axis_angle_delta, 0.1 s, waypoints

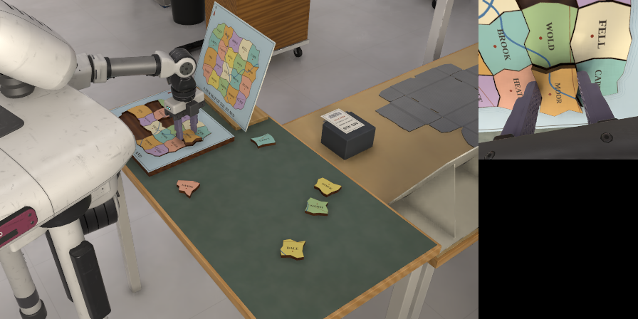R 716 211 39, 0 0 -100, 99 -10 0, 42. Base. Camera -172 -760 973, 59 51 -62, 65 -76 -1

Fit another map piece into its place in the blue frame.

position: 0.0 0.0 -0.3; rotation: 0.67 -0.75 -0.03 0.3; gripper: 3.2
base: 0.0 0.0 0.0
